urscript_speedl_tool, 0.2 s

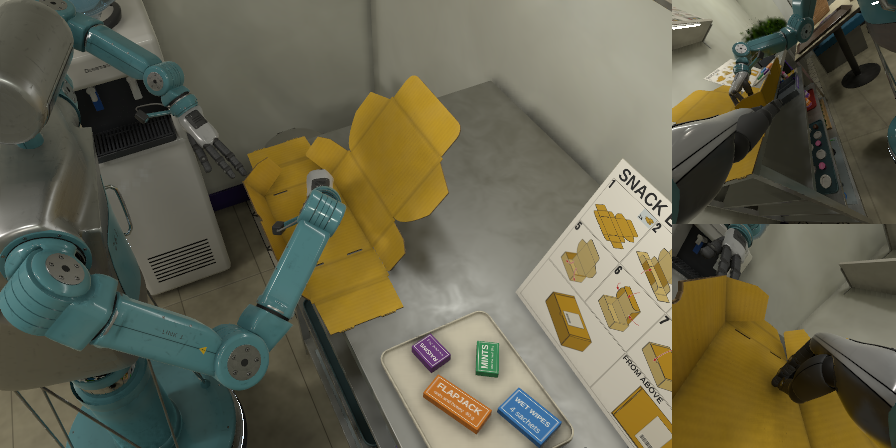R -108 923 919, 0 93 36, -2 -36 93, 0, tips 11 49 120, 19 46 124, 2 52 125. L -359 936 1070, 11 99 -9, -71 15 69, 30, tips 55 -104 75, 27 -144 97, 4 -153 102. Base. Camera 1788, -6 73 68, 100 8 0

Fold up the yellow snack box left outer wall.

speedl(in_tool([0.000, 0.000, 0.000, 0.00, 0.00, 0.00]), a=5) # right
rq_move(255) # right
set_thumb([0.000, 0.000, 0.000]) # right
set_index([0.000, 0.000, 0.000]) # right
set_middle([0.000, 0.000, 0.000]) # right
speedl(in_tool([0.054, 0.025, 0.170, 0.29, -0.05, -0.32]), a=5) # left
rq_move(176) # left
set_thumb([0.000, 0.000, 0.000]) # left
set_index([0.000, 0.000, 0.000]) # left
set_middle([0.000, 0.000, 0.000]) # left
set_base([0.000, 0.000, 0.00])
